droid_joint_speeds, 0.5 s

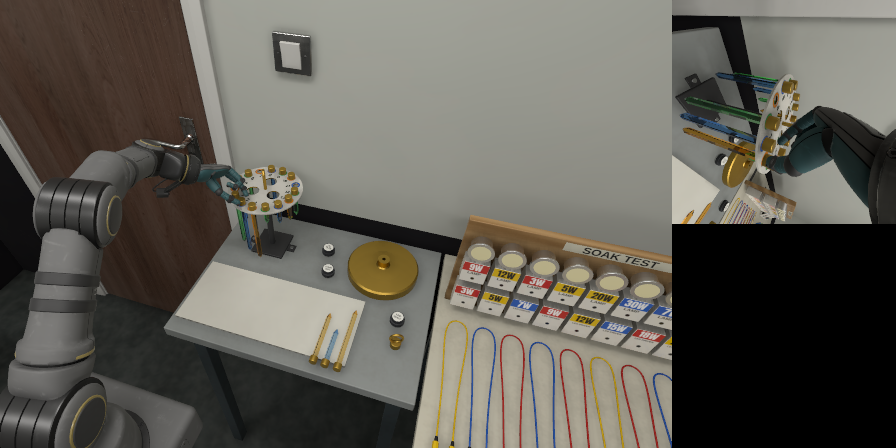R joints -10 43 15 76 103 -67 -132, 609 24 221, -9 -74 -67, 99 -13 1, 11, tips 13 22 105, 13 56 105, 5 37 62. Torso joints 579. Base. Camera -36 -402 847, 69 21 -69, 30 -95 1

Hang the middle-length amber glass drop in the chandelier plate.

[0.11, -0.56, -0.12, 0.92, -0.22, 0.18, 1.05, 0.87, 0.000, 0.000, 0.000, 0.000, 0.000, 0.000, 0.000, 0.000, 0.000, 0.000, 0.000, 0.000, 0.000]
